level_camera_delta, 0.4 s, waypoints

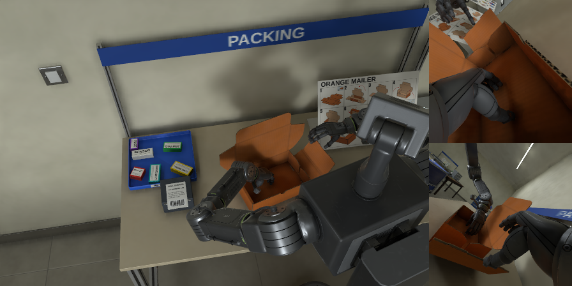R 349 1181 987, -61 79 -11, -77 -62 -14, 70, tips 14 -2 104, 18 81 106, 3 80 105, -11 81 102, -24 81 89. L 130 1312 882, 0 100 1, -82 1 -57, 57, tips 12 -3 104, 18 -74 105, 4 -73 105, -11 -75 102, -23 -76 91. Base. Camera 1327, -4 76 65, 100 5 0

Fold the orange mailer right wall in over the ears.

R574516532501500494501t498500500i500500500m500500500r500500500l500500500 L499513498499500501499t500498500i500499500m500500501r500500500l500500500
